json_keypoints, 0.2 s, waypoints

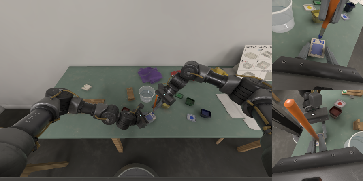R 467 -110 110, -34 58 -74, 86 51 0, 10. L 451 -84 22, 40 -68 -62, -86 -50 0, 51. Base. Head 0 48. Camera 129 0 641, 67 0 -74, 0 -100 0
{"right": {"points": [508.1, -180.0, 199.2, 454.1, -118.0, 110.5, 480.2, -102.7, 110.4]}, "left": {"points": [403.4, -2.0, 95.7, 420.2, -101.5, 21.6, 481.6, -65.8, 21.7]}, "base": [0.0, 0.0, 0.000], "head": [0.000, 0.839]}

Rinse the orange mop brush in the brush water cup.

{"right": {"points": [510.2, -184.3, 205.1, 460.5, -119.7, 116.4, 477.9, -109.5, 116.4]}, "left": {"points": [401.7, 0.4, 100.9, 422.8, -96.8, 27.0, 476.0, -65.8, 27.0]}}
